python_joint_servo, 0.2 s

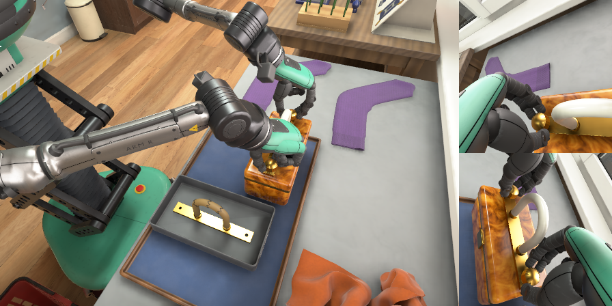R joints 75 21 -75 65 72 -51 -6, 636 -14 846, 0 0 -100, 69 72 0, 21, tips 15 27 124, 24 63 126, 6 64 125, -9 40 66, -21 39 59. L joints 58 19 -49 75 15 -81 60, 652 139 846, 1 0 -100, -92 -38 0, 20, tips 15 -29 125, 24 -64 126, 6 -64 126, -9 -41 66, -21 -39 60. Torso joints 245. Camera 662 -340 1270, -20 60 -78, 96 29 -3
right.servo_j([1.317, 0.362, -1.307, 1.132, 1.256, -0.883, -0.099])
right.gripper.move(0.021)
right.move_thumb(0.015, 0.027, 0.124)
right.move_index(0.024, 0.063, 0.126)
right.move_middle(0.006, 0.064, 0.125)
right.move_ring(-0.009, 0.040, 0.066)
right.move_little(-0.021, 0.039, 0.059)
left.servo_j([1.008, 0.332, -0.848, 1.307, 0.260, -1.421, 1.041])
left.gripper.move(0.020)
left.move_thumb(0.015, -0.029, 0.125)
left.move_index(0.024, -0.064, 0.126)
left.move_middle(0.006, -0.064, 0.126)
left.move_ring(-0.009, -0.041, 0.066)
left.move_little(-0.021, -0.039, 0.060)
torso.move(0.245)

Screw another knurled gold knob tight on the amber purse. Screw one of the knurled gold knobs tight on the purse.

right.servo_j([1.318, 0.369, -1.318, 1.149, 1.226, -0.874, -0.030])
right.gripper.move(0.004)
right.move_thumb(0.016, 0.040, 0.120)
right.move_index(0.023, 0.057, 0.123)
right.move_middle(0.006, 0.061, 0.123)
right.move_ring(-0.009, 0.040, 0.064)
right.move_little(-0.021, 0.039, 0.057)
left.servo_j([1.017, 0.354, -0.870, 1.316, 0.295, -1.395, 1.014])
left.gripper.move(0.003)
left.move_thumb(0.017, -0.044, 0.120)
left.move_index(0.022, -0.057, 0.123)
left.move_middle(0.006, -0.058, 0.123)
left.move_ring(-0.010, -0.041, 0.064)
left.move_little(-0.021, -0.039, 0.057)
